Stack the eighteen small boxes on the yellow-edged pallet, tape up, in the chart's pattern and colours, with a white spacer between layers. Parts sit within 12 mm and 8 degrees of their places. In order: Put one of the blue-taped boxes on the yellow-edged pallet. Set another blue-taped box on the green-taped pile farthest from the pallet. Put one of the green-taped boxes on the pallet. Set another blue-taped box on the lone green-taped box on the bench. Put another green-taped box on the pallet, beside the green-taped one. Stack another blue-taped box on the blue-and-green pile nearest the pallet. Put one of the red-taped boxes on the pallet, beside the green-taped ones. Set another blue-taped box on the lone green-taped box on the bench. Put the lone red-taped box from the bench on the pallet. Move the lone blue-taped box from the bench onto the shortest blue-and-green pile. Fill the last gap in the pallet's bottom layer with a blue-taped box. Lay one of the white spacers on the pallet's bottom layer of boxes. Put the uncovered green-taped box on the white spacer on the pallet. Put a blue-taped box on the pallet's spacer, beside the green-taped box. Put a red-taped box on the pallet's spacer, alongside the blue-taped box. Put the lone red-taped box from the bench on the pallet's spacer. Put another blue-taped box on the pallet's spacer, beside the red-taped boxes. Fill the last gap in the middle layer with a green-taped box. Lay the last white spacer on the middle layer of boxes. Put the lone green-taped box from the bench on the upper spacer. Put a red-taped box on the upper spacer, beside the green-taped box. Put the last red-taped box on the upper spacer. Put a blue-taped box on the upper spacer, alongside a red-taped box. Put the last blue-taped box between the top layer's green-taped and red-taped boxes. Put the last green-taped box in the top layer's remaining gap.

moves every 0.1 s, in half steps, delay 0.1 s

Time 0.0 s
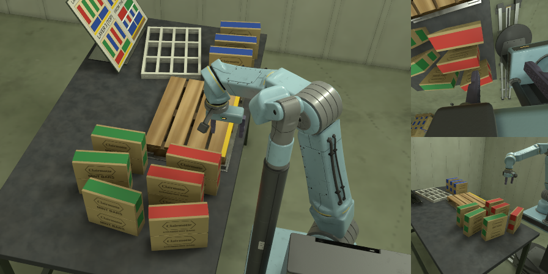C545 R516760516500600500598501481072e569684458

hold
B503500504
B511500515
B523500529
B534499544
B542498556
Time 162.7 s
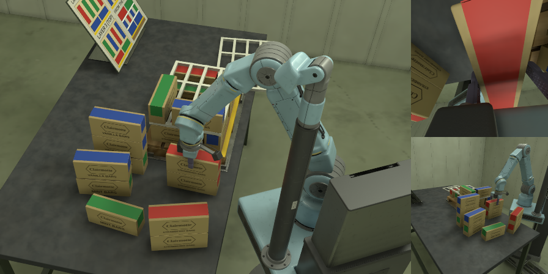C545 R498805520500600500524500597065e550692507

R500500500500500500460
R500500500500500500490
R500500500500500500490
R500496500500500500490
R500474500
R500446500
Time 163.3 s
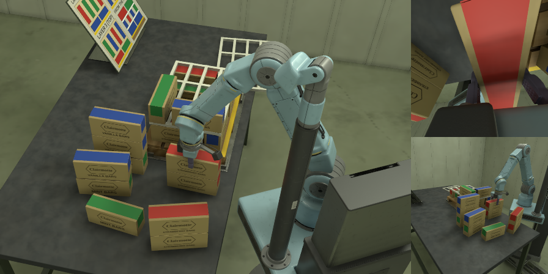C545 R498805520500600500524500597057e550692507

R500420500
R498404499
R498396499
R499400504
R503406520
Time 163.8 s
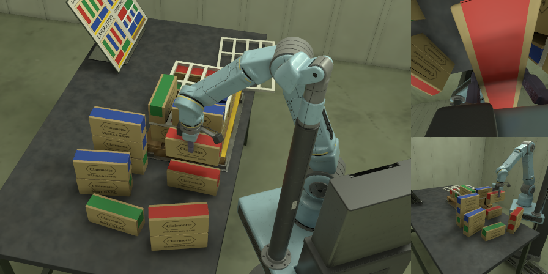C545 R498781520500600500524500597057e566684502

R505412539
R507432564500498500500
R509448584
R513466593500498500500
R514476596
